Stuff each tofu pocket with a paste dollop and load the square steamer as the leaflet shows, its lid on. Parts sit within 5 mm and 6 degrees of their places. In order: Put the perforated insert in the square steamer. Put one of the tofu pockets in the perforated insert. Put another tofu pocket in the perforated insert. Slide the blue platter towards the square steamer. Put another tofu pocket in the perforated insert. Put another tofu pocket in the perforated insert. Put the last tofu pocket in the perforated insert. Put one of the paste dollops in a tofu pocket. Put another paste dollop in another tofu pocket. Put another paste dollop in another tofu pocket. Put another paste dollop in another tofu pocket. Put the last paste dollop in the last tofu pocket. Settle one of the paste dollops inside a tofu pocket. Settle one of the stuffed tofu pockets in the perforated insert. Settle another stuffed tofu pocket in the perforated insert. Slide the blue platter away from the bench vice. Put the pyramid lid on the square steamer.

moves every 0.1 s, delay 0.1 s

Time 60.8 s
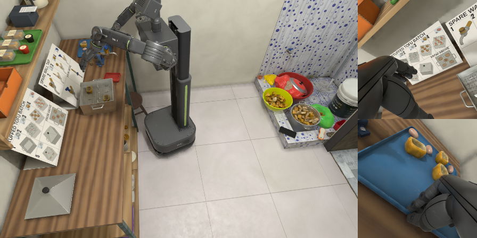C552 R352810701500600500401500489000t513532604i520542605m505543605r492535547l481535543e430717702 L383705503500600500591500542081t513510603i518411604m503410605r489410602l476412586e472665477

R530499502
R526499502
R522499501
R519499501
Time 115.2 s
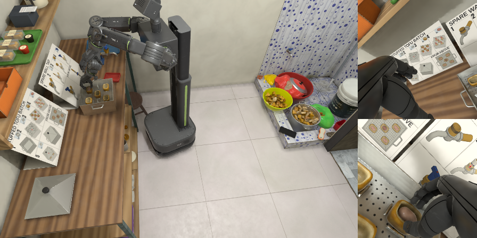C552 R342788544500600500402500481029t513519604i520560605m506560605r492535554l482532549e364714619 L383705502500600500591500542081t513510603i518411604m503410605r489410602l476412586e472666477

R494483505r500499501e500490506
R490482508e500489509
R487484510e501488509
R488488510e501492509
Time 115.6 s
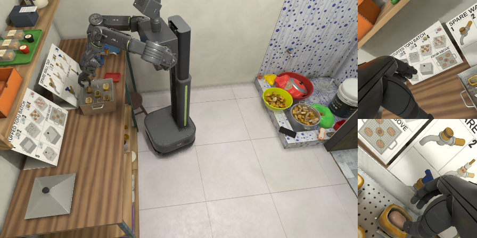C552 R339782546500600500402500481029t513519604i520560605m506560605r492534555l482532550e364711621 L383705502500600500591500542081t513510603i518411604m503410605r489410602l476412586e472665477

R492493507e500498506
R496495504e500498503
hold
hold
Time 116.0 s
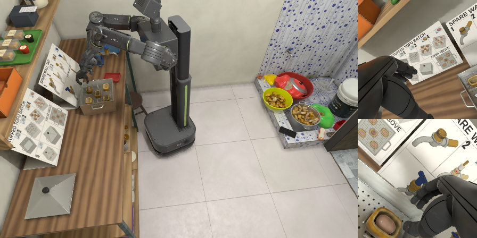C552 R336780548500600500402500481029t513519604i520560605m506560605r492534555l482532550e365709624 L383705503500600500591500542081t513510603i518411604m503410605r489410602l476412586e472665477

hold
hold
R506503497
R511507494500499500500
R515512492
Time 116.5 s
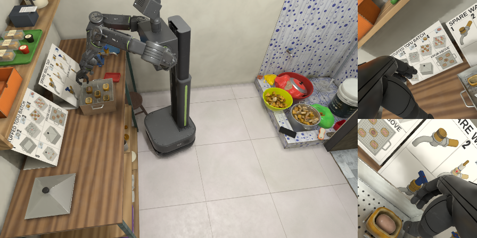C552 R337781548500600500402500481029t513519604i520560605m506560605r492534555l482532550e365709624 L383705503500600500591500542081t513510603i518411604m503410605r489410602l476412586e472665477

R515514492
R511516494
R508516496
R504511499
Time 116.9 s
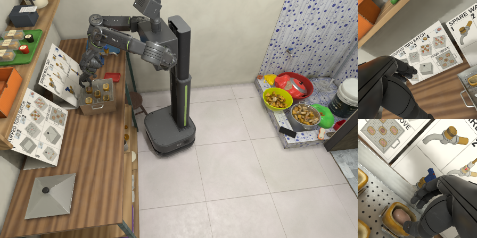C552 R341786545500600500402500480029t513519604i520560605m506560605r492534555l482532550e365712620 L383705502500600500591500542081t513510603i518411604m503410605r489410602l476412586e472665477

R502506500
hold
Rt500503500i499497500m500497500
Rt500508500i499491500m500491500
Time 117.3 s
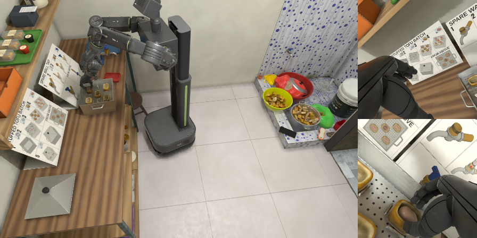C552 R342788544500600500402500480029t513519604i520560605m506560605r492534555l482532550e364714619 L383705502500600500591500542081t513510603i518411604m503410605r489410602l476412586e472665477

Rt500502500i500499500m500499500
R501499501t500503499i500499499m499499499r500500499l500501499
Rr500500498
Rt500503500i500498500m500497500l500501498
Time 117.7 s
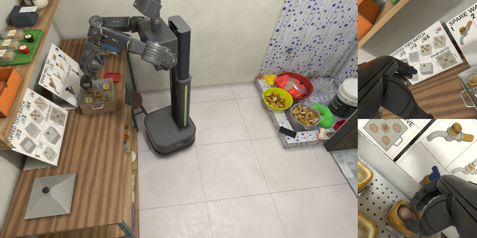C552 R342788544500600500402500480020t513524604i520556605m505556605r492534555l482533549e364714619 L383705502500600500591500542081t513510603i518411604m503410605r489410602l476412586e472665477

Rt500502500m500498500
Rt500499501i500500501r500500502l500499501
Rt500503500i500496500m500495500
Ri500495500m500496500
Rt500501500i500499500m500501500
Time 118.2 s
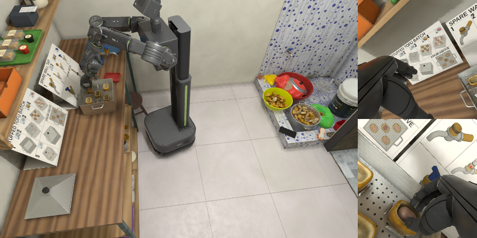C552 R342788544500600500402500480016t513525604i520554605m505553605r492534555l482533549e364714619 L383705502500600500591500542081t513510603i518411604m503410605r489410602l476412586e472665477

Rt500502500i500499500m500500499r500500499
Rt500502500i500499500m500499500r500500498l501501499
Rt500499500i500499500m500501500r499500500l501500500
Rt500501499i500499499m500500501
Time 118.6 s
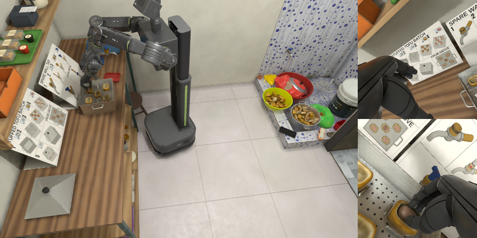C552 R342788544500600500402500480011t513528604i520551605m505552604r492534555l482533549e364714619 L383705502500600500591500542081t513510603i518411604m503410605r489410602l476412586e472665477

Rt500498500i500502500m500502500r500500501
Rt500494500i500506500m500505500
Rt500491501i500509501m500508500
Ri500507500
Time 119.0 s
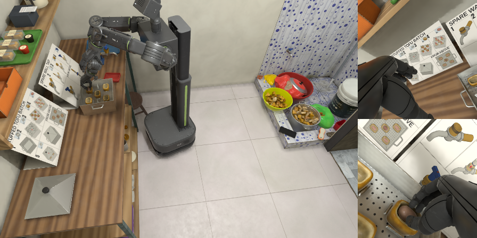C552 R342788544500600500402500480015t513526604i520553605m505554605r492534555l482532550e364714619 L383705502500600500591500542081t513510603i518411604m503410605r489410602l476412586e472665477

hold
hold
hold
R501498501
R500494501
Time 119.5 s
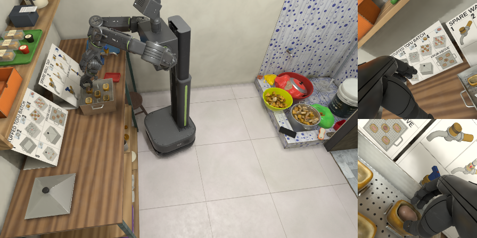C552 R342788544500600500402500480028t513519605i520560605m505560605r492534555l482532550e364714619 L383705502500600500591500542081t513510603i518411604m503410605r489410602l476412586e472665477

R498488502
R494483505
R490481508
R487483510
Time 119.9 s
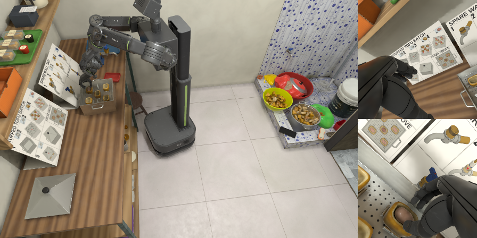C552 R341785545500600500402500480028t513519605i520560605m505560605r492534555l482532550e364712620 L383705502500600500591500542081t513510603i518411604m503410605r489410602l476412586e472665477

R487488510
R491493507
hold
hold
